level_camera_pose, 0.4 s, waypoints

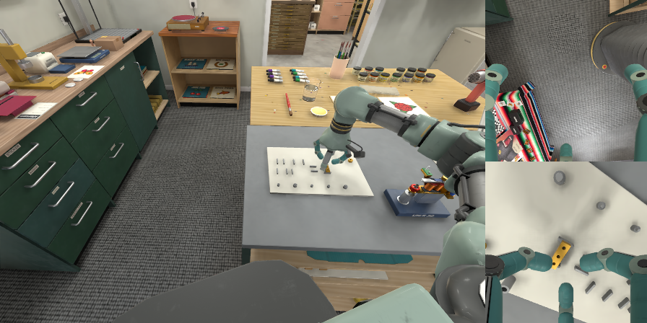R 294 522 509, 0 100 0, -100 0 3, 35, tips 0 -26 133, 22 13 133, -22 13 133. L -518 168 77, 0 100 0, 95 0 31, 142, tips 0 82 147, 71 -41 147, -71 -41 147. Base. Head -18 45. Camera 565, 0 71 70, 100 0 0
R574630377500600500400500503035t500500500i500500500m500500500 L370542269500600500595500531142t500500500i500500500m500500500 B500500500 E500500

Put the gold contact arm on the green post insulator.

R574638378500600500400500504035 L371542269500600500595500531142 E501500
